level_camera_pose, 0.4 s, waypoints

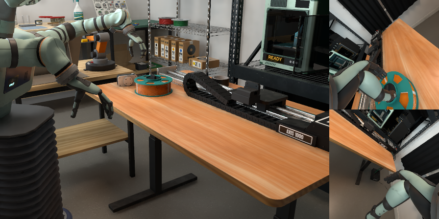R -203 340 893, -1 100 0, 100 1 6, 81, tips 13 -11 103, 17 87 105, 3 90 105. L -139 335 1707, -1 100 -1, -86 0 50, 42, tips 13 -12 104, 17 -67 105, 4 -67 105. Base. Camera 1273, 0 34 94, 100 0 0
R449585473499600500600501506081t500500500i500500500m500500500 L465584677499600499414500550042t500500500i500500500m500500500 B500500500

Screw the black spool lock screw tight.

done
